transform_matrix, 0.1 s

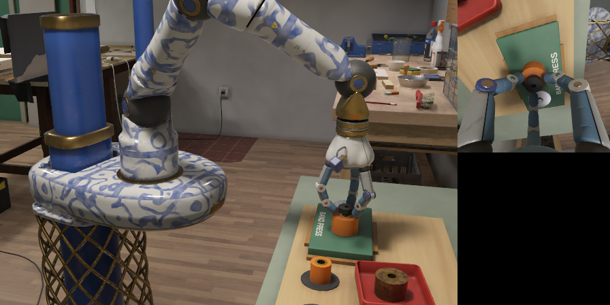R 540 20 91, 0 1 -100, -88 48 0, 38, tips 0 -27 146, 23 14 146, -24 13 146. Base. Camera 805 -899 502, -48 82 -31, 86 50 0
matrix: -0.477 -0.879 0.003 0.540 -0.879 0.477 0.006 0.020 -0.007 0.000 -1.000 0.091; gripper: 0.038; thumb: 0.000 -0.027 0.146; index: 0.023 0.014 0.146; middle: -0.024 0.013 0.146
base: 0.000 0.000 0.000

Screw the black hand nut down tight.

matrix: 0.017 -1.000 0.000 0.540 -1.000 -0.017 0.007 0.020 -0.007 0.000 -1.000 0.091; gripper: 0.031; thumb: 0.000 -0.023 0.146; index: 0.019 0.012 0.146; middle: -0.020 0.011 0.146
